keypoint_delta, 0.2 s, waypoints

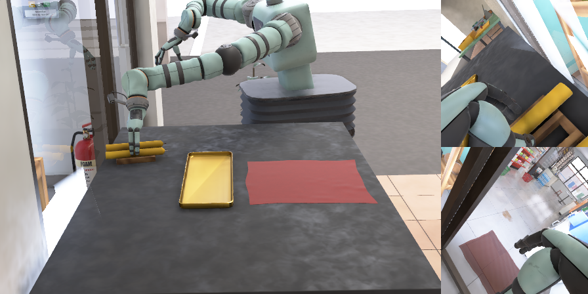R -219 483 2334, 0 100 0, -97 0 -24, 81, tips 13 -10 103, 18 89 104, 3 90 105. L -269 568 1573, -8 100 -1, -17 0 99, 34, tips 13 -15 105, 18 -61 105, 4 -62 105. Base. Camera 606, -1 34 94, 100 3 0

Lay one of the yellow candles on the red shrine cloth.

R500500500t500500500i500500500m500500500 L501508500501499491498499510t500495500i500506500m500505500 B500500500
